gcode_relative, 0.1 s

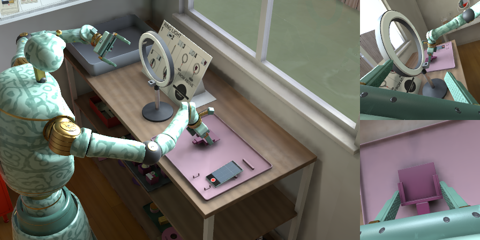R 708 -218 839, 45 2 -89, 5 -100 0, 80. L 529 233 1085, 40 -91 -13, -74 -23 -63, 110. Base. Camera -226 -1600 2328, 39 66 -64, 86 -51 0

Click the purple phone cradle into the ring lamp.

T1 G91 G1 X0.5 Y-0.1 Z6.7 A0.0 B0.0 C0.0 S69.7
